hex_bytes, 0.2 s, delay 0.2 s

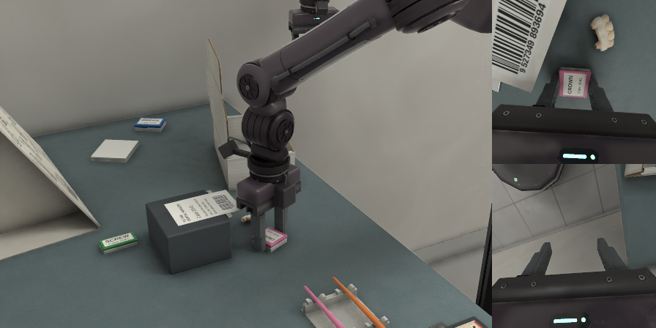R 146 458 1452, 0 100 1, -98 0 -18, 70. L 23 600 914, 0 100 1, 69 -1 72, 43. Base. Camera 614, -1 45 89, 100 3 0

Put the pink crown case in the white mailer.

8008008008008008005C481981570F800800800AAC800800800
